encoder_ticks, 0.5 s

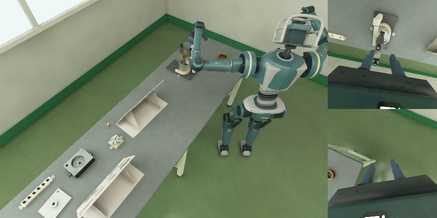R joints 88 44 -66 66 -108 90 19, 636 -349 329, 37 1 -93, 0 -100 -1, 44. L joints -6 87 30 99 -102 103 -123, 381 560 329, 19 19 -96, -80 60 -4, 44. Torso joints 445. Base. Camera -1045 747 1409, 59 2 -81, 2 -100 -1
3051,2546,1301,2800,822,3067,2262,44,1974,3036,2384,3173,885,3225,653,44,445,0,0,2048

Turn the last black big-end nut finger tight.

3050,2546,1300,2801,821,3065,2262,44,1833,2845,2655,3529,688,3335,741,44,446,0,0,2048
